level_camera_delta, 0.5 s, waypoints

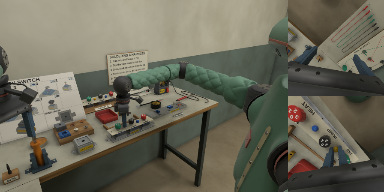R -103 476 826, 1 100 0, 13 0 -99, 14. L -329 273 373, 0 100 0, -31 0 -95, 110. Base. Camera 535, 0 37 93, 100 1 0

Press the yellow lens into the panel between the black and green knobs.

R500506500500500500486 L500500500 B500500500
